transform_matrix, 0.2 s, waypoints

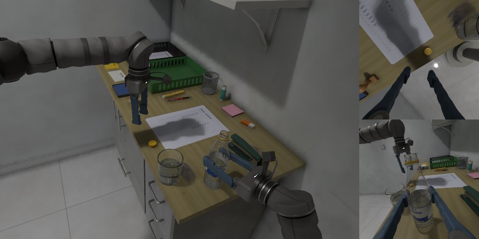R 637 14 110, 26 95 -17, 97 -26 -1, 51. L 640 331 108, 0 0 -100, -93 -37 0, 50. Camera 150 -162 619, 67 44 -60, 59 -80 8
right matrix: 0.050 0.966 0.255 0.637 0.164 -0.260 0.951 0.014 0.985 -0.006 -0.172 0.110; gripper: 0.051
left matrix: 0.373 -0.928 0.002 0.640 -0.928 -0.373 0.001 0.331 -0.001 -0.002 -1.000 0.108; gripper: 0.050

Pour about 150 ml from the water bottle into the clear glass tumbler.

right matrix: 0.052 0.965 0.255 0.637 0.166 -0.260 0.951 0.014 0.985 -0.007 -0.174 0.108; gripper: 0.050
